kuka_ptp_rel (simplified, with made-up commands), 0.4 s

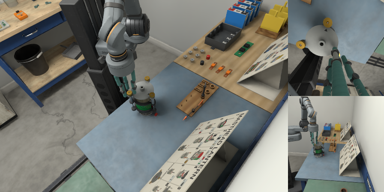R joints 21 64 12 111 -18 66 -135, 237 -364 1030, 0 0 -100, 54 -84 0, 35. Torso joints 775. Base. Camera 512 -845 1667, -25 57 -78, 96 25 -12

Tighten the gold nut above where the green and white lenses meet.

PTP_REL {A1 2.15, A2 -2.52, A3 -0.08, A4 2.36, A5 0.87, A6 -2.69, A7 -21.46}
GRIP(0.0)
